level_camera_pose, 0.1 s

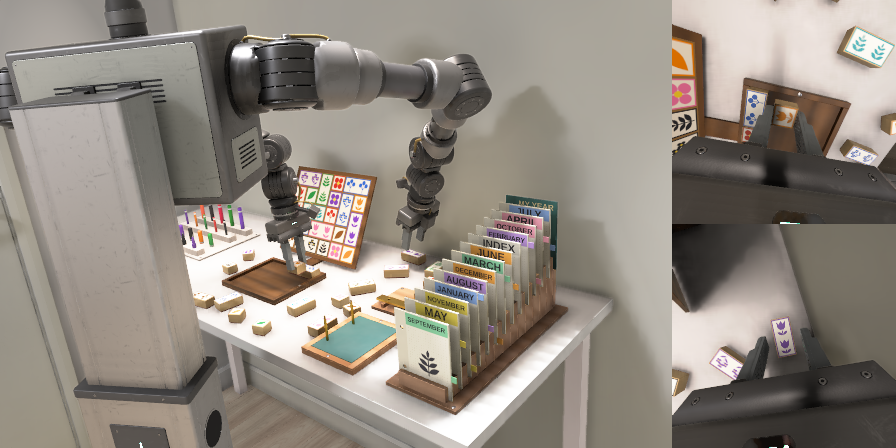R 141 591 1479, -15 91 38, 76 -14 63, 45. L -164 588 1401, 7 100 -7, -69 0 -73, 30. Base. Camera 1452, -4 33 94, 99 11 0
R535648620485591538576486563045 L459647600507600493431500427030 B500500500

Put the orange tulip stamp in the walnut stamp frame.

R536652619 L459651600507600493431500427022
